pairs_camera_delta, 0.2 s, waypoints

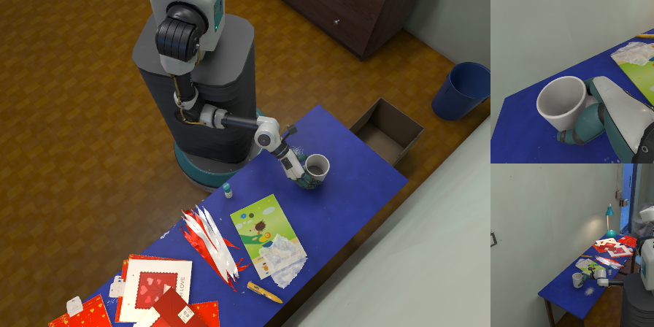R 250 27 1222, 83 16 53, 7 92 -38, 72, tips 14 4 125, 20 90 126, 4 91 125, -13 89 122, -27 88 110. Camera 1205, -5 -39 -92

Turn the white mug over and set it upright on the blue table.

position x=+0 y=+5 z=+12 rotation rx=+0.1 ry=+0.3 rz=-0.2 grip=-15 thumb thumb_x=+2 thumb_y=+40 thumb_z=-6 index index_x=+0 index_y=-22 index_z=-1 middle middle_x=+0 middle_y=-11 middle_z=-1 ring ring_x=+0 ring_y=-5 ring_z=+0 little little_x=-1 little_y=+2 little_z=-1
